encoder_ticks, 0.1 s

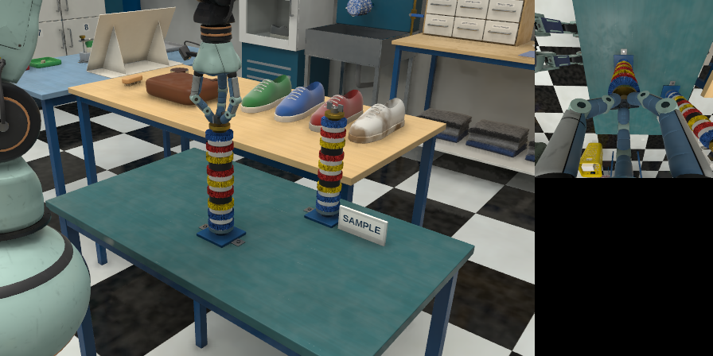R joints 8 7 114 1 51 19, 395 -58 282, 1 -1 -100, 88 -47 1, 13, tips 0 -14 146, 13 6 146, -13 7 146. Torso joints 279. Base. Camera -340 -803 612, 70 58 -41, 65 -76 2
2141,2123,3349,2058,2629,2267,13,0,-14,146,13,6,146,-13,7,146,279,0,0,2048

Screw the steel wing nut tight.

2143,2122,3347,2062,2631,2586,0,0,-10,144,3,8,142,-4,3,141,279,0,0,2048
